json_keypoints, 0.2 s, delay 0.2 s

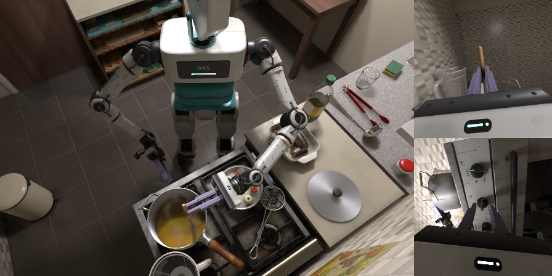R 436 -185 795, 87 49 0, -15 26 -96, 40. L 663 -53 1131, 45 -88 15, -89 -46 0, 11. Base. Camera 864 13 1978, -48 0 -88, 1 100 -1
{"right": {"points": [331.7, -243.9, 794.6, 440.4, -192.3, 823.2, 431.6, -177.0, 766.0]}, "left": {"points": [608.9, 52.0, 1112.3, 649.3, -60.6, 1130.8, 677.0, -46.4, 1130.8]}, "base": [0.0, 0.0, 0.000]}

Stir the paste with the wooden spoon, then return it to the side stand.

{"right": {"points": [331.6, -244.0, 794.5, 440.4, -192.4, 823.1, 431.6, -177.1, 765.9]}, "left": {"points": [569.7, 17.2, 1111.5, 605.2, -96.3, 1130.8, 624.1, -88.5, 1130.8]}}
